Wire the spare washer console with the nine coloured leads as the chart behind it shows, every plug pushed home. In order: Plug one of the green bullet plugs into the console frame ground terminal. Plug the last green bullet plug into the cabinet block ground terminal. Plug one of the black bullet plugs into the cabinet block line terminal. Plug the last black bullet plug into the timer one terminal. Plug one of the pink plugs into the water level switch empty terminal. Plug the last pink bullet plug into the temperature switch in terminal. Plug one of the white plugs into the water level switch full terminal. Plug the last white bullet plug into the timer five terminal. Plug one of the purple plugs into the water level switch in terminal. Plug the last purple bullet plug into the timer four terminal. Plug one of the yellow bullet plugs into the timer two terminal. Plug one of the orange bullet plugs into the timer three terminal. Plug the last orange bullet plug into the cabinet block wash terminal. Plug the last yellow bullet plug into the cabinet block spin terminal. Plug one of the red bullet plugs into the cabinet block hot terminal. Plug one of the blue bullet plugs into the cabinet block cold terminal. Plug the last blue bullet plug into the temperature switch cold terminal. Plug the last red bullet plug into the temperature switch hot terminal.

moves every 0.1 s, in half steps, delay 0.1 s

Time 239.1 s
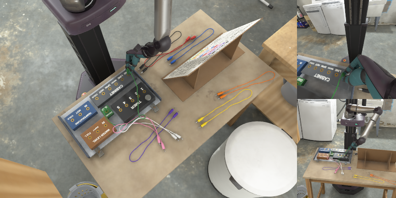C567 R461770404461576447437520575000t511534626i516554626m507545566r490542558l479541553e504657463

R497506500500500500500
hold
R497502500t505515496i501493498
Rt505517495i501492497
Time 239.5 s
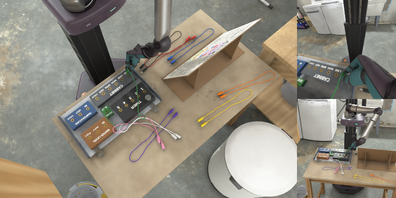C567 R461771404461575447437520575000t512534626i516554626m507545566r490542558l479541553e504659464

Rt505518495i502490497m500500499r500501499l500500499
Rt504519494i502489496m500500498r500501498
Rt504521493i502488496l500501498
Rt504522493i502486495m500500498
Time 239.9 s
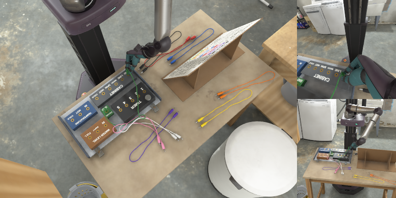C567 R461771404461575447437520575000t513534626i517554626m507545564r490543557l478541552e504659464

hold
hold
R498502499
hold
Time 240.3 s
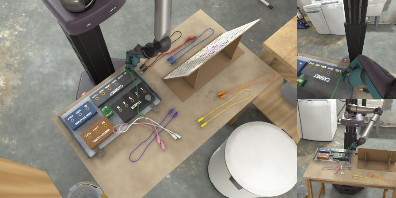C567 R461771404461575447437520575000t513534626i517553626m507545563r490543556l478542551e504659464

hold
hold
hold
R497492500
R497482500
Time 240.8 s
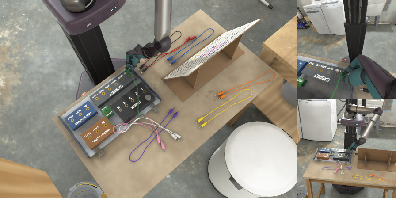C567 R461771404461575447437520575000t513534626i517553626m507545563r490543556l478542551e504659464

R496480499t504520494i501490497
Rt504516496i501493498
Rt503514496i501493498m500500501l500500501
Rm500500502r500499501l501499501
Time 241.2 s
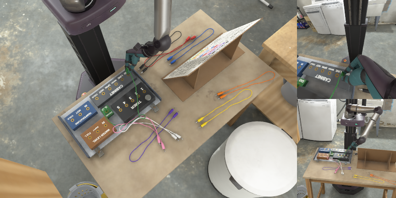C567 R461769404461575447437520575000t513535626i516555626m507545563r490543556l478542551e504657464

Rt503514496r500499502l501499502
Rm500500502
R500500500503500502500
R500504500509500504500
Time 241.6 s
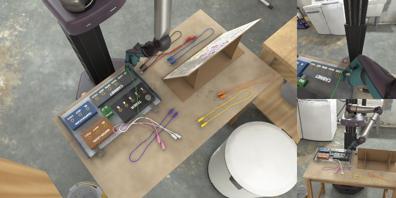C567 R461769404461575447437520575000t513535626i516555626m507545565r490542558l479541553e504656464

R501506498517500507500
R500508497519498508500
R500508497517498507500
R498508499
